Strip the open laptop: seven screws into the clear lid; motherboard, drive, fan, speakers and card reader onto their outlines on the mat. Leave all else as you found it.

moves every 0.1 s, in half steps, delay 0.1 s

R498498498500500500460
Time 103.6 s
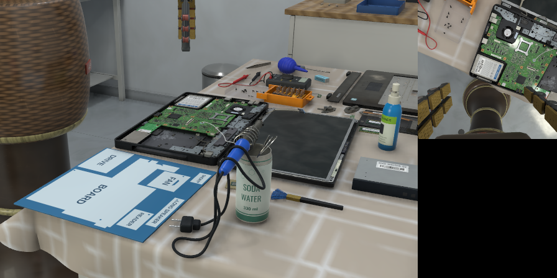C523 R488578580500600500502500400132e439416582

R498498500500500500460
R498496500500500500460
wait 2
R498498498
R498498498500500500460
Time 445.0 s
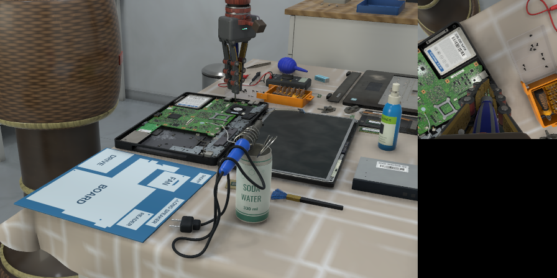C523 R521603578500600499577500564010e476440590

R498494502500506500500
R500492500500546500500
R500494500500590500500
R500496500500614500500
R500498500500618500500
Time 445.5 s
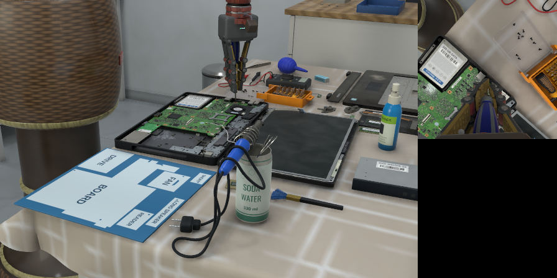C523 R521603578500600500596500529010e476440590

R500496500500618500500
R500496500500620500500
R498496500498620500500
R498498498498620500500
R498498498498620500500
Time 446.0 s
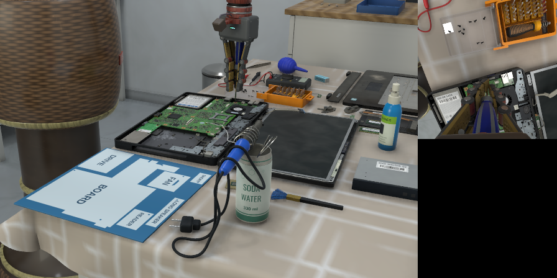C523 R521603578500600500573500432010e476440590

R500496498500620498500
R498496498500620498500
R498496498500620500500
R496496500500620500500
R498496500500620500500
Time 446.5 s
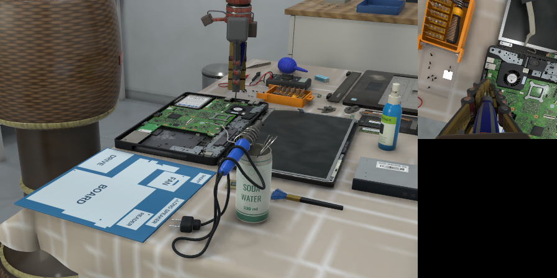C523 R521603577500600500467500405010e476440589

R496496500500620500500
R496496500500620500500
R496498500498618500500
R498498500498618500500
R498498502500620500500
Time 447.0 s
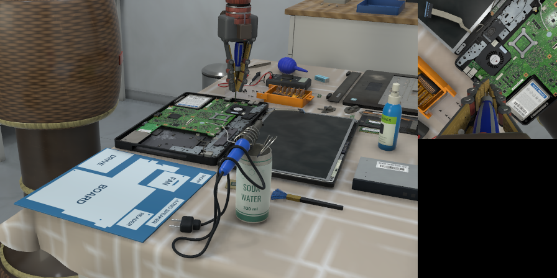C523 R521603577500600500402500480010e476440589

R496496502500620498500
R496496502500620498500
R496496502498620500500
R496498502500620500500
R498498502500612500500
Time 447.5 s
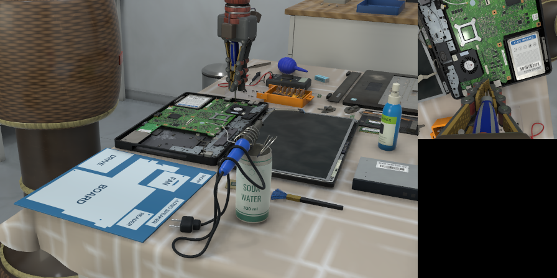C523 R520603578500600500434500575010e475440589

R498498502500574500500
R498498500
R498500500
R498500500500492500500
R498500500500454500500
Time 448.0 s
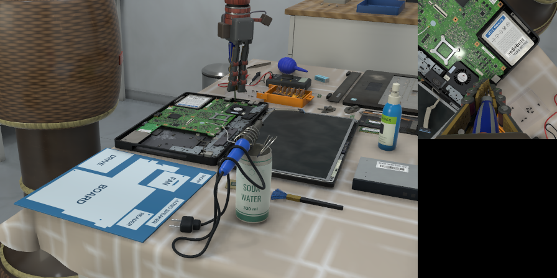C523 R520603578500600500461500592010e476440589

R498500500500412500500
R498500500500386500500
R498500500500380500500
R498500500500378500500
R498500500502378500500
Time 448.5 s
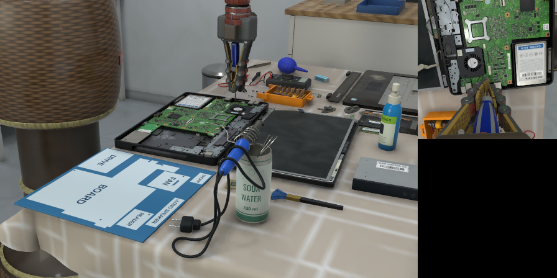C523 R520603577500600499403501526010e476440589

R498500500502378500500
R498500500500378500500
R500500502500378500500
R500500502500378502500
R500500502500380502500
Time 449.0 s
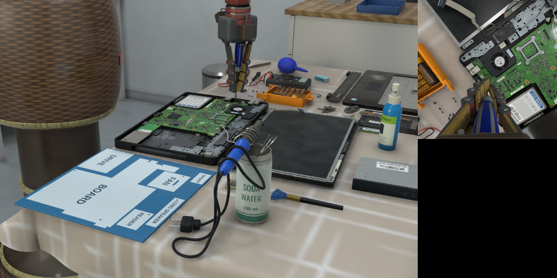C523 R521603577500600500423500437010e476440589

R498500502500380500500
R498500502500378500500
R498500502500378500500
R498500502500378500500
R498500502502378500500
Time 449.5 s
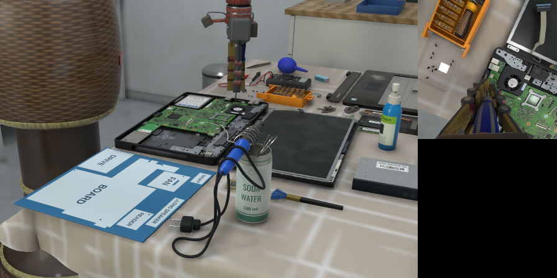C523 R521603578500600499516499401010e476440590

R498500502502378500500
R498500502500380500500
R498498502500380500500
R496498502500378500500
R496500502500378500500
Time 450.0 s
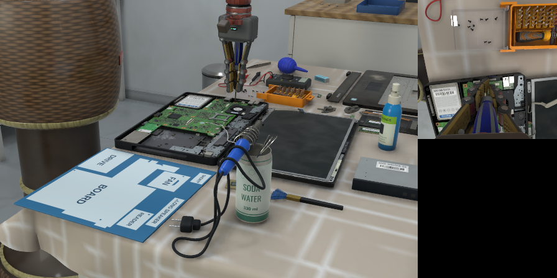C523 R521603578500600500597500475010e476440590

R496498500500380500500
R496498500500380500500
R496498500500388500500
R498498500500426500500
hold
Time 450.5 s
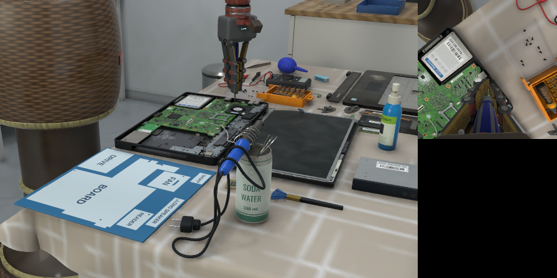C523 R520603578500600499578500563010e476440590

hold
hold
R500496500
R500494500500506498500
R500494500500542498500
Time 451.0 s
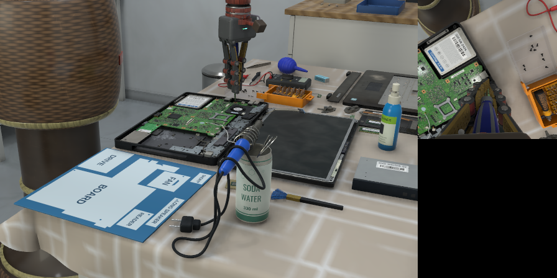C523 R521603578500600499577500564010e476440590

R498494502500582500500
R500496500500606500500
R500496500500610500500
R500498500500610500500
R500496500500610500500
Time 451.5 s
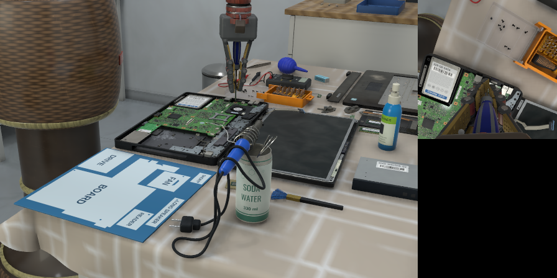C523 R521603578500600500600500494010e476440590

R500496500500610500500
R500496498500610500500
R498498498500612500500
R498498498500612500500
R498496498498610500500
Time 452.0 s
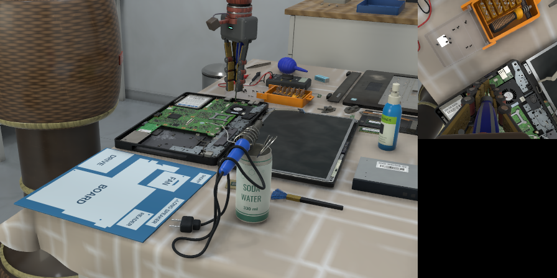C523 R521603578500600500552500414010e476440590

R498496498498610500500
R498496500500610500500
R498496500500610500500
R498496500500610500500
R498496500498610500500
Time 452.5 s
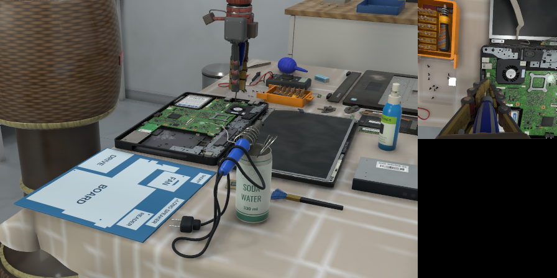C523 R521603577500600500460500409010e476440589

R496498500498612498500
R496496500498612498500
R496496500500610500500
R496496500500610500500
R496498500500610500500
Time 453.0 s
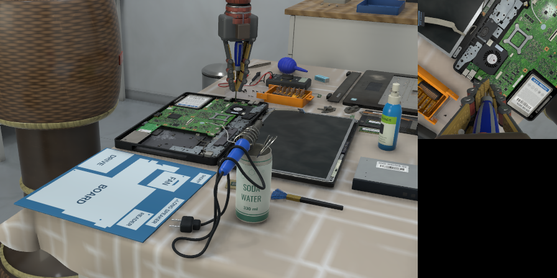C523 R521603577500600500400500491010e475440589

R496498502500610500500
R498496502500610500500
R498496502498612500500
R498498502498612498500
R498498504498604498500
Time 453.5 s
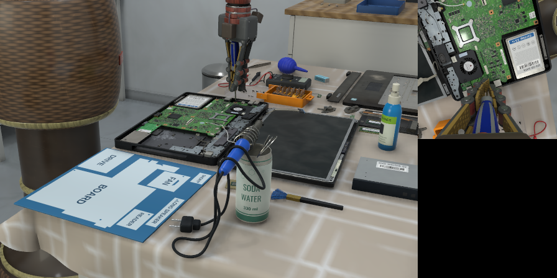C523 R520603577500600500437500577010e475440590

R498498502500566500500
R498498500500528500500
R498500500
R498500500500492500500
R498500500500452500500
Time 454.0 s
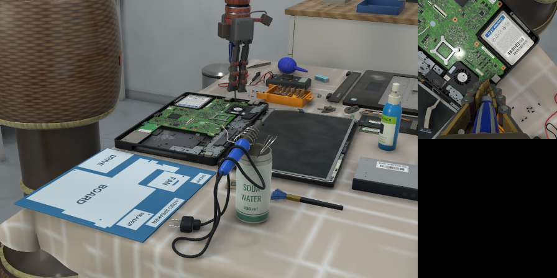C523 R520603578500600499461500592010e475440590

R498500500500410500500
R498500500500386500500
R498500500502380500500
R498500500502378500500
R498500498500378500500
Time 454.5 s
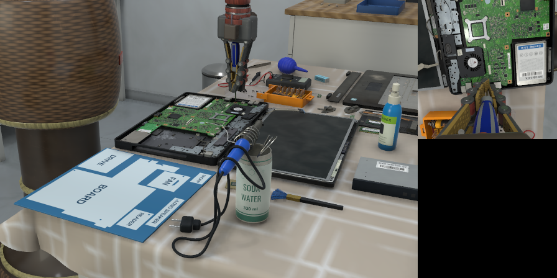C523 R520603577500600500403500526010e475440589

R498500500500378500500
R498500500500380500500
R500500500500380500500
R500500500500378500500
R500500500500378502500
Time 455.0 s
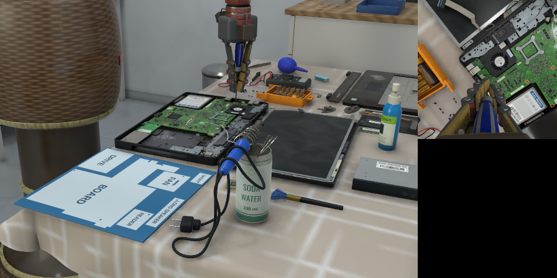C523 R521603577501600500422500437010e475440589

R498500502500378500500
R498500502500378500500
R498500502500378500500
R498500502500380500500
R498500502500380500500
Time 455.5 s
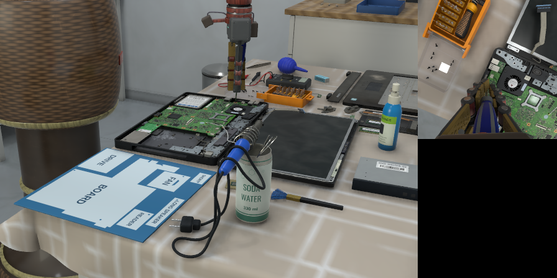C523 R521603578500600500516500401010e476441590

R498500502500378500500
R498500502500378500500
R496500502500378500500
R496500502500378500500
R496500500500378500500
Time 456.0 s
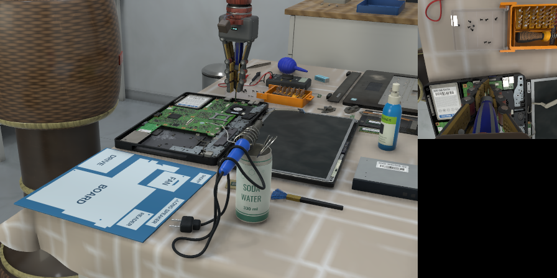C523 R521603578500600500594500465010e476441590

R496500500500378500500
R496500500500380500500
R496500500500386500500
R498500500500424500500
Re518498493
